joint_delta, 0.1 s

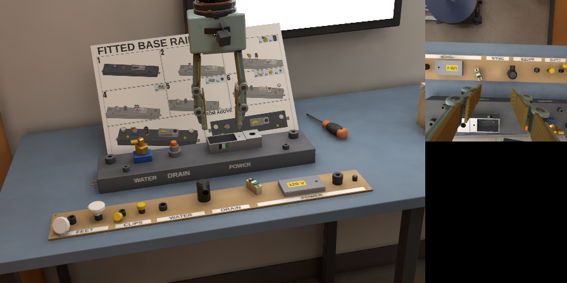R joints 59 37 100 0 43 37, 434 -667 205, 1 0 -100, 99 -11 1, 66. Torso joints 152. Base. Camera 604 395 677, -12 -89 -45, -98 17 -6

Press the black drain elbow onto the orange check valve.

R467517495494490487480 B500500500
